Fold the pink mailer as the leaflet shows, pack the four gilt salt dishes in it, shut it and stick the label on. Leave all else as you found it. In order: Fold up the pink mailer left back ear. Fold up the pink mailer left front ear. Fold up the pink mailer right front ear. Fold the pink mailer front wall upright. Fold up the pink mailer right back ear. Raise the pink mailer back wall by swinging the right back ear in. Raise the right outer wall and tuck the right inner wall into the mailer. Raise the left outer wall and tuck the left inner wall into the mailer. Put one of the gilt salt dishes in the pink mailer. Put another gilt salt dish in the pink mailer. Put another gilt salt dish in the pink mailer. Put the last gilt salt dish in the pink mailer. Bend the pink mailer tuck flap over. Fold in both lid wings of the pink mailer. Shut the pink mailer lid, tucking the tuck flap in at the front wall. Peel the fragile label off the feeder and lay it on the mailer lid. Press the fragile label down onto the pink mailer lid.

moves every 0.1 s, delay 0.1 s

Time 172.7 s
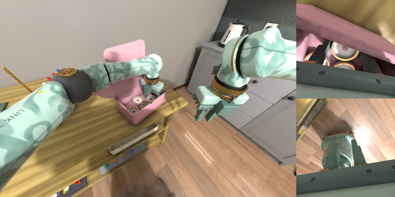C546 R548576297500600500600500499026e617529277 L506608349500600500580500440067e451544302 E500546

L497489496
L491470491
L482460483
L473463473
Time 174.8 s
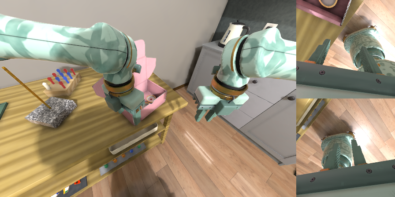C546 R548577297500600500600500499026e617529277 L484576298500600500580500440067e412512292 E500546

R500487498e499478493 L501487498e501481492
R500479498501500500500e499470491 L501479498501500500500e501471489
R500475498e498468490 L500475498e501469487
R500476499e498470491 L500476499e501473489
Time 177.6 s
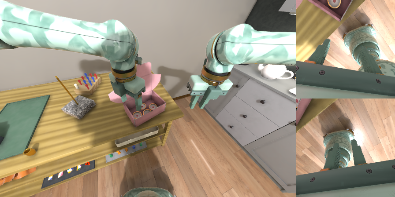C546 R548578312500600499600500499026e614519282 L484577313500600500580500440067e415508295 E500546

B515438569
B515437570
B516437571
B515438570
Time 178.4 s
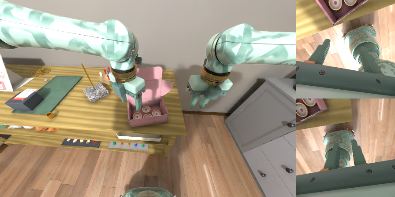C546 R548578312499600499600501499026e613519281 L484577313500600500580500440067e415508295 E500546

B508462543
B507469534
B505477525
B502486515
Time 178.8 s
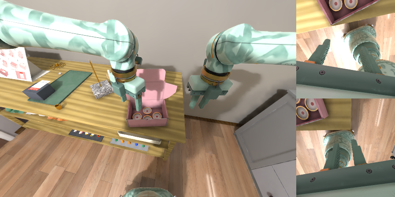C546 R548578312499600499600501499026e613519280 L484577313500600500580500440067e414508295 E500546

hold
hold
hold
hold
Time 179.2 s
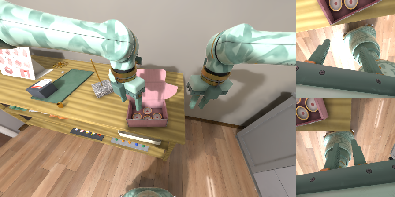C546 R548578312500600499600500499026e614519281 L484577313500600500580500440067e415508295 E500546

hold
hold
hold
R490517507507500500503 L502493512503508498500
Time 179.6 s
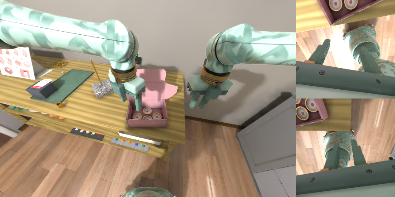C546 R548578312500600499600500499026e614519281 L484577313500600500580500440067e415508295 E500546

R480534515514500500507 L505486524505515496494
R475540518516500500500 L506484529505517496500
R475540518517500501504 L506483529506518495500
R475540517517499501500 L506483529507518495500
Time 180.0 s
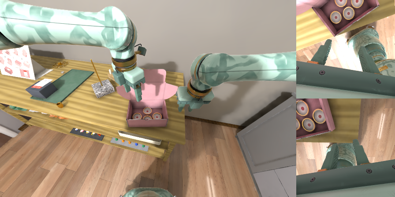C546 R540592318501598518600500499037e609525287 L486571323506600506566500425061e414510296 E500546

R475540517517499501503 L506483528507517496493
R475540517517500501500 L506484528506517496500
R477537516516500501500 L506484529506518495496
R485523509511500501500 L505484529506518495500
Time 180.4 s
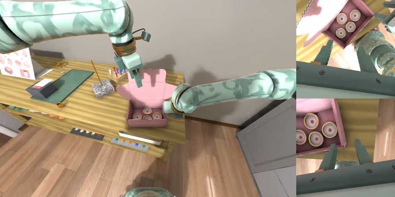C546 R529611327501590544600500499040e597540297 L490563337517598512540504409050e415516298 E500546

R494507502 L505486529506518495500
R499500500 L505489530507518495500
L503494532507517496500
L502500533507517496500
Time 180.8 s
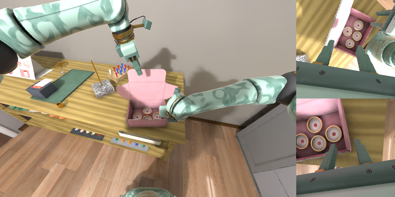C546 R528613328500588547600500499040e596542298 L491559349527595514518509402050e417520300 E500546

L501503531506516496500
L500502519504510497500
hold
hold
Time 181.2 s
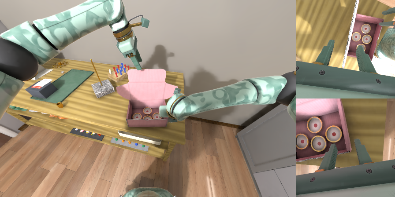C546 R528613328500588547600500499040e596542298 L492560360534593514500515401050e422527303 E500546

hold
L500500500
hold
R500504502 L500507499
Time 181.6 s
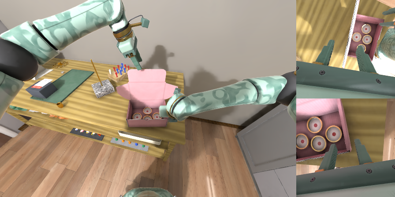C546 R528613328500588547600500499040e596542298 L492560360534593515500516401050e422527303 E500546

R500512506 L500519499
R500519509 L500528499
R500520511 L500530499
R500519510 L500531499
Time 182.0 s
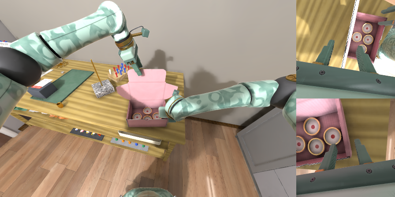C546 R528619331500588547600500499040e595546298 L492569359534593515500516401050e420531303 E500546

R499518510 L500530499
R499515507 L499523498500500500460
R500507503 L499511497500500500460
L500502497500500500467
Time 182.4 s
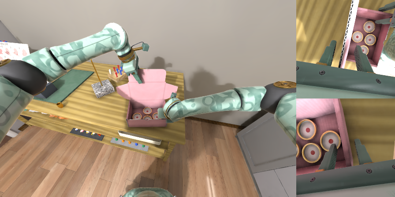C546 R528627334500588547600500499040e594551298 L492580359534593514500515401026e419538303 E500546

hold
hold
R500499500500500500468
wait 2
R500500499
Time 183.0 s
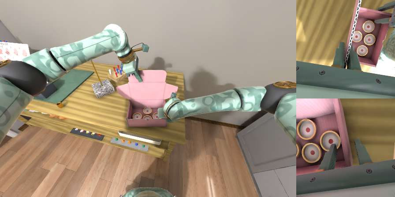C546 R528627335500588547600500500040e594552298 L492580359534593514500515401008e418539303 E500546

hold
hold
hold
hold
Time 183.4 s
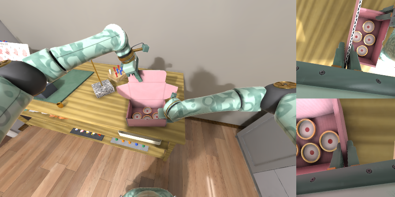C546 R528627335500588547600500499010e594552298 L492580359534593514500515401008e418539303 E500546

R499499499500499500497 L500499499502500500500
L500499499508500500500
L500500499515500500500
L500500500518500500500e482503494
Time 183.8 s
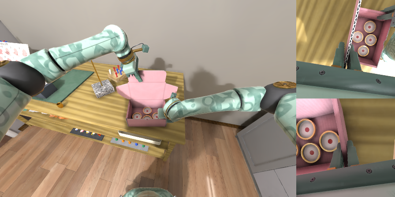C546 R528627335501588547600500500009e594552298 L492580358534592519500520402008e416539303 E500546

L500501500518500500500
L500501500519500500500
L501501500519500501500
L501502501519499501500
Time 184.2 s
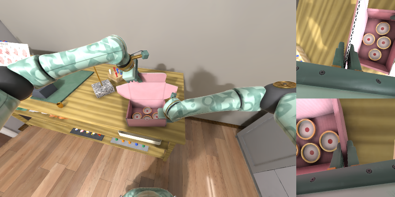C546 R528627335501588547600500499009e594552298 L492580358535582545500548413009e408542300 E500546

L500502501519499500500
L500503502519500500500
L500503502519500500500
L500503502518500500500
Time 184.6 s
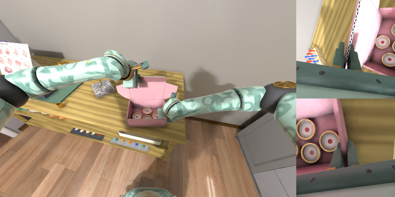C546 R528627335501588547600499499009e594552298 L492581358535569564500568427008e405546298 E500546

L500503502518500500500
L500503502515499500500
L500502501508499500500
hold
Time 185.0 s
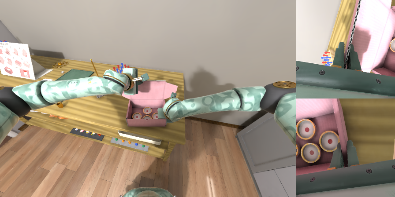C546 R528627335501588547600499499009e594552298 L492581359535550579500584446008e403554296 E500546

hold
R500500500500500500500 L500500500
hold
hold
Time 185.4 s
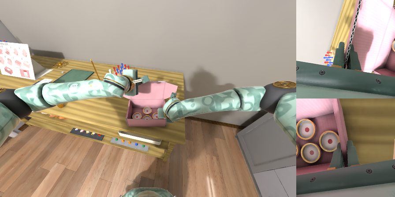C546 R528627335501588547600499499009e593552298 L492581359535549580500585448008e402555296 E500546

hold
hold
L500501502506500500500
R501500499500498501500 L500502503512499501500
L500503503516499501500
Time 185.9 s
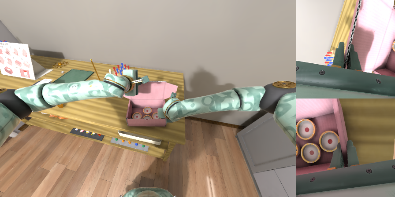C546 R528627335501588547600499499009e593552298 L492581359535546581500587450008e402556295 E500546

L500503502518500500500
L500503502519500500500
L499504502519499500500
L500504502519500500500
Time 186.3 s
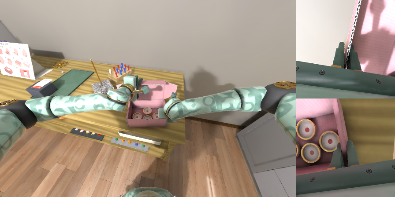C546 R528627335500588547600500500009e594552298 L492582360534525591500597474008e403565293 E500546

L500503502519500500500e503517494
L500503502519500500500
L499503502519500500500
L499504502519500500500
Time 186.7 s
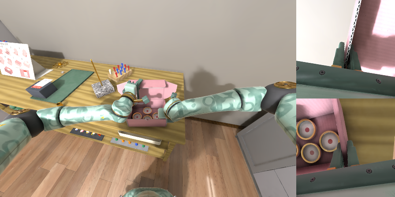C546 R528627335500588547600500500009e594552298 L492583361534499594500600501008e404573290 E500546

L500504501516500500500
L500501492503500500500
L500496483489500500500
L500494478483500500500e488490499
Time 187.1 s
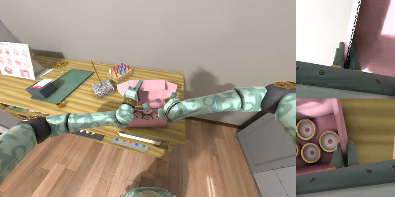C546 R528627335500588547600500500009e594552298 L492584360534482592500598519007e405578288 E500546

R499500500500499500531 L500493476481500500508e490489501
L500492476481500500500e493490501
R500497499 L500490475481500499504e495490502
R500486492 L496487474481500499500
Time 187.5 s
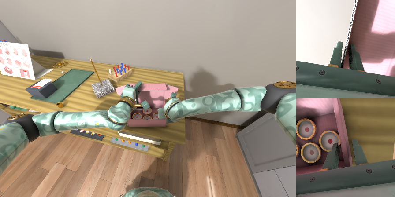C546 R528627335500588547600500500040e594552298 L492582350534508594500600491015e401574287 E500546

R501474486 L493484475481500500505
R504469485499500501500 L489483476481500500500
R511470487497500502490 L487484478481499500500
R527474492493499505500 L485490484483496497500
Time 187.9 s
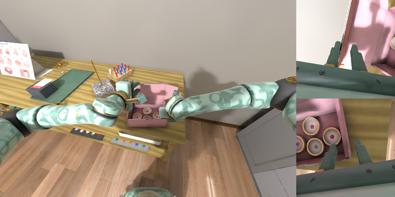C546 R529618330499588547600501501040e597546297 L489575340534534588500593464024e398568289 E500546

R542478499489498508487 L483497492486492494500
R548479507487498510500 L482502498487489493500e495492499
R544479514487498510492 L482504500487487493495
R529480526487497509500 L482505501487487492500
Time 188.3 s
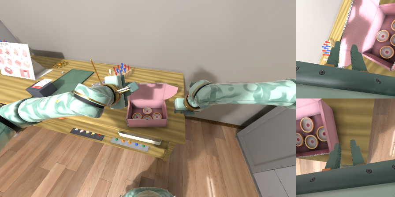C546 R544607329488594533599512502022e615540284 L481574335529551581512582444024e395564288 E500546

R513481537488497509494 L482505502488488492496
R503483542488498509500 L482506502488488493500
R499485543488498508493 L482506501487488493500
R498485543489498508500 L483505501487488492500
